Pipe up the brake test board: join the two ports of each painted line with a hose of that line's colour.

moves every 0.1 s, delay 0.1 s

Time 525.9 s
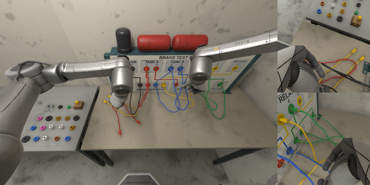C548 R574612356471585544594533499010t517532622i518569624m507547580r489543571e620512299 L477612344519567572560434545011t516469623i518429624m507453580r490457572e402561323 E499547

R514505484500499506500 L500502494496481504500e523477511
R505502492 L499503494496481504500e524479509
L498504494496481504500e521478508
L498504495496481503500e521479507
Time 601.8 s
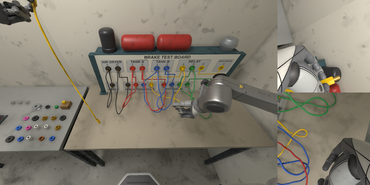C548 R549619329430556544562578499009t517533622i518569624m507547580r489544571e644570272 L420512354576509564554436446001t518462622i519438623m507452568r489453560e350514239 E499547

hold
hold
hold
hold
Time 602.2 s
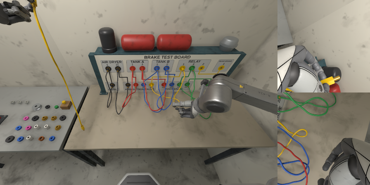C548 R549619329430556544562578499009t517533622i518569624m507547580r489544571e644570272 L419512354576509564554436446001t518462622i519438623m507452568r489453560e350514239 E499547

hold
hold
hold
hold
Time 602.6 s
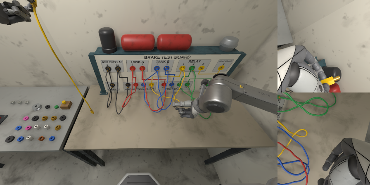C548 R549619329430556544562578499009t517533622i518569624m507547580r489544571e644570272 L419512354576509564554436446001t518462622i519438623m507452568r489453560e350514239 E499547

hold
hold
hold
hold
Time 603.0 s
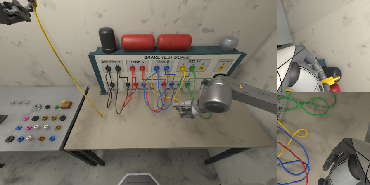C548 R549619329430556544562578499009t517533622i518569624m507547580r489544571e644570272 L419512354576509564554436446001t518462622i519438623m507452568r489453560e350514239 E499547

hold
hold
hold
hold
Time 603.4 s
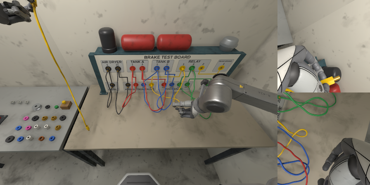C548 R549619329430556544562578499009t517533622i518569624m507547580r489544571e644570272 L419512354576509564554436446001t518462622i519438623m507452568r489453560e350514239 E499547

hold
hold
hold
hold
